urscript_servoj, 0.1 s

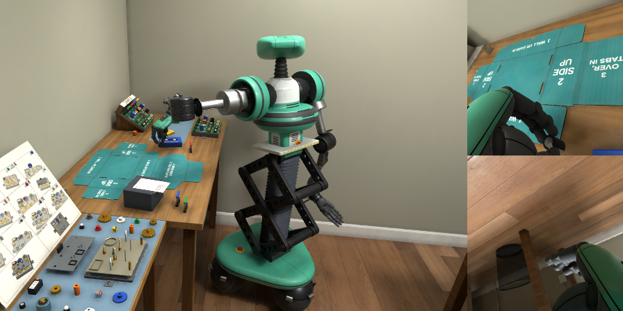R joints -22 8 0 48 0 -79 40, -200 -287 452, -95 32 -1, -20 -63 -75, 96, tips 15 -12 123, 21 106 124, 4 106 125, -13 107 122, -28 104 102. L joints 79 85 -82 121 52 -103 126, 401 442 856, 0 0 -100, 0 -100 0, 11, tips 15 -32 124, 24 -58 125, 7 -58 125, -10 -43 56, -22 -42 51. Torso joints 210. Base. Camera -1057 1303 1546, 67 -62 -41, -66 -75 7
servoj([-0.3761, 0.1403, -0.0077, 0.8386, -0.0014, -1.3814, 0.7060]) # right
rq_move(0) # right
set_thumb([0.015, -0.012, 0.123]) # right
set_index([0.021, 0.106, 0.124]) # right
set_middle([0.004, 0.106, 0.125]) # right
set_ring([-0.013, 0.107, 0.122]) # right
set_little([-0.028, 0.104, 0.102]) # right
servoj([1.3871, 1.4758, -1.4395, 2.1203, 0.9112, -1.8028, 2.2024]) # left
rq_move(226) # left
set_thumb([0.015, -0.032, 0.124]) # left
set_index([0.024, -0.058, 0.125]) # left
set_middle([0.007, -0.058, 0.125]) # left
set_ring([-0.010, -0.043, 0.056]) # left
set_little([-0.022, -0.042, 0.051]) # left
set_torso([0.210])
set_base([0.000, 0.000, 0.0000])

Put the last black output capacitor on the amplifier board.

servoj([1.3944, 1.4730, -1.4324, 2.1274, 0.9162, -1.8136, 2.1954]) # left
rq_move(255) # left
set_thumb([0.016, -0.040, 0.122]) # left
set_index([0.023, -0.054, 0.124]) # left
set_middle([0.006, -0.054, 0.123]) # left
set_ring([-0.011, -0.043, 0.056]) # left
set_little([-0.021, -0.042, 0.051]) # left
set_base([0.000, 0.000, -0.0002])
